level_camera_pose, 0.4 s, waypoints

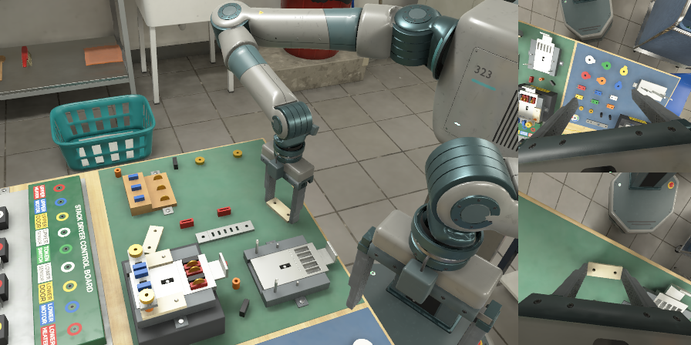R 101 831 819, 0 100 -1, 64 -1 -77, 79. L 213 551 328, 0 100 0, 74 0 -67, 128. Base. Camera 845, 4 66 75, 100 -5 0
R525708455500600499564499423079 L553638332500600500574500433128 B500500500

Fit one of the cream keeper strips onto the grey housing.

R525700452500600499558499418069
